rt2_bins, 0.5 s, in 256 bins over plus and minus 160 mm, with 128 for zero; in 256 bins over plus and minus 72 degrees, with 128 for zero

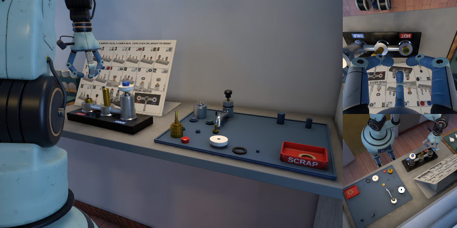R 358 261 155, 0 -1 -100, 52 85 -1, 30, tips 0 -23 132, 20 12 133, -20 11 133. Base. Camera -257 -404 308, 83 46 -32, 48 -88 -2

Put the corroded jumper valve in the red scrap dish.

0 129 141 105 128 128 128 200 128 128 128 128 128 128 128 128 128 128 128 128
